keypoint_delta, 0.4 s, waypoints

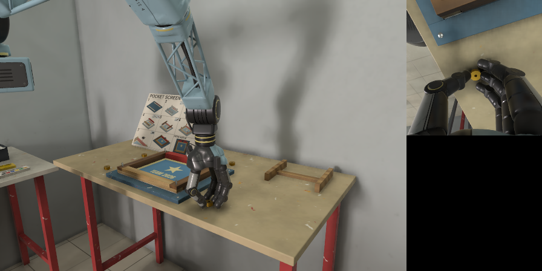R 5 409 821, 2 100 1, 85 -3 53, 20, tips 0 -19 175, 30 15 177, 0 24 179, -30 15 177. Camera 433, -1 25 97, 100 2 0

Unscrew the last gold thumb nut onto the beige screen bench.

R500500500496500498504500502t500494500i500509501m500502498r500510501
